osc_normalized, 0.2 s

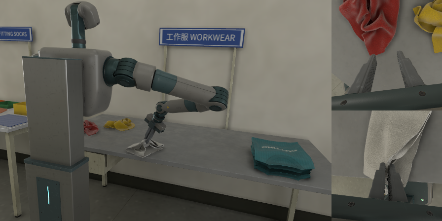R 373 -226 882, 14 44 -89, -27 -85 -46, 7. L 590 269 972, 0 0 -100, 82 -58 0, 46. Base. Camera -874 -691 1375, 94 26 -22, 28 -96 5

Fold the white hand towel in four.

[-0.035, 0.010, -0.022, 0.041, -0.009, -0.031, 0.89, 0.000, 0.000, 0.000, 0.000, 0.000, 0.000, 0.28, 0.000, 0.000, 0.000]
